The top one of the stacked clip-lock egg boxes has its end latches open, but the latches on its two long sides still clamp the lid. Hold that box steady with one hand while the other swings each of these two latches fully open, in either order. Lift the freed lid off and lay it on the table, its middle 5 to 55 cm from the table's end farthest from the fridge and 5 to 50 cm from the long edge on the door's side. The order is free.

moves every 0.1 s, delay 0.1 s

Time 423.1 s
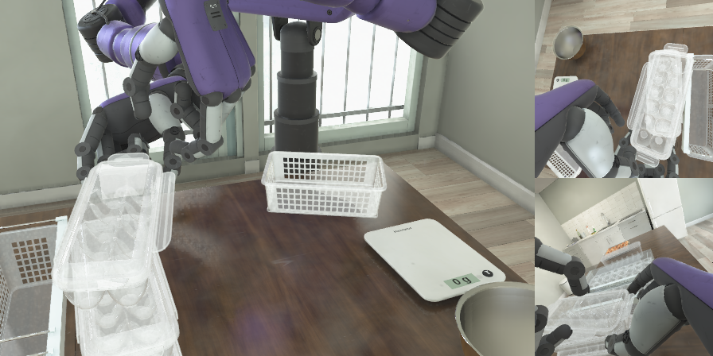C527 R440601445509549413401501490060t525524718i526642719m511579610r482575598l461573589e394571605 L455576441451582530432443546031t527458702i528378704m511423630r483430616l463431604e570537485

R517499519500510500500 L498495516499518498500e491479499
R517499519500511500500t503535495 L498495513499518498500e490479500
R516500518501511500500 L498496509499518499500e489479500
R516500517501510500500 L497497506499517500500e491482501
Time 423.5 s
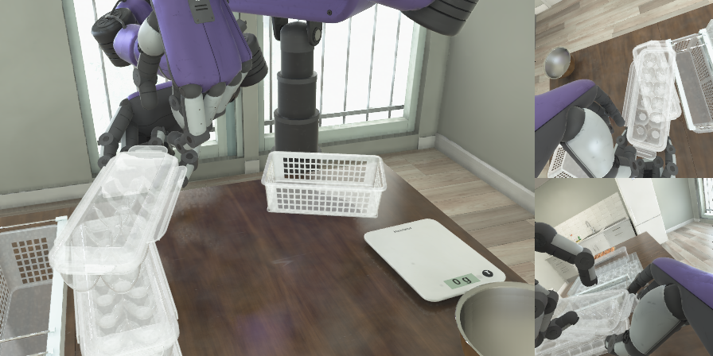C527 R445601453496549413400500504060t525524718i526642719m511579610r482575598l461573589e404573602 L455575448465584541445446563031t527458702i528378704m511423630r483430616l463431604e571528484

R515500517501510500500 L497498505500517500500e491483502
R515499517500510501500 L497498506499517501500e490484501
R515499516500509501500 L497497505499517501500e489490502
R514500515500508500500 L497498506498517501500
